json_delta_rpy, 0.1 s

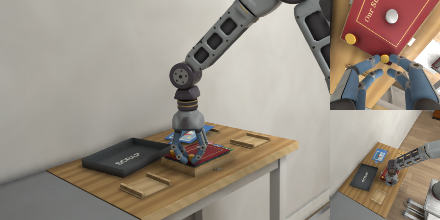R 741 173 58, 0 -1 -100, -83 -55 0, 17, tips 18 -17 146, 18 16 146, -18 12 145, -18 -12 145. Base. Camera -68 998 492, 72 -65 -24, -68 -73 -6

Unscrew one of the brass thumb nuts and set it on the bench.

{"arm": {"position": {"x": -2.6, "y": -2.9, "z": 0.1}, "rotation": {"roll": 0.0, "pitch": 0.0, "yaw": 11.6}, "grip": 0.00, "thumb": {"thumb_x": -0.2, "thumb_y": 5.4, "thumb_z": -3.4}, "index": {"index_x": 0.0, "index_y": -6.0, "index_z": -6.3}, "middle": {"middle_x": 0.0, "middle_y": -6.9, "middle_z": -5.2}, "ring": {"ring_x": 0.0, "ring_y": 6.9, "ring_z": -5.2}}}
